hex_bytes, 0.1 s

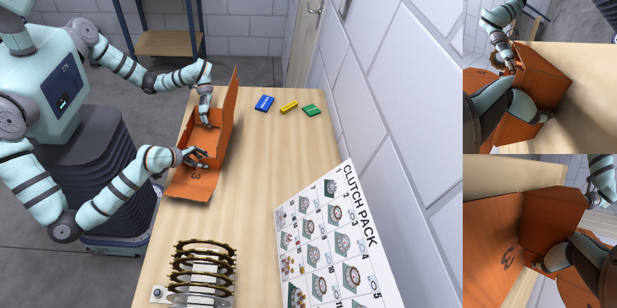R -95 713 545, 77 62 -15, 19 1 98, 0, tips 10 32 104, 17 41 105, 2 42 105. L -94 729 771, 33 94 -8, 20 1 98, 28, tips 14 -20 104, 18 -61 104, 4 -62 105. Base. Camera 745, -1 77 64, 100 1 0

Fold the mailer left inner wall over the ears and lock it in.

800800800800800800FFF8008008008008008008008008007DF7F67FB8067757E8D80800800800800800800800800800800800800
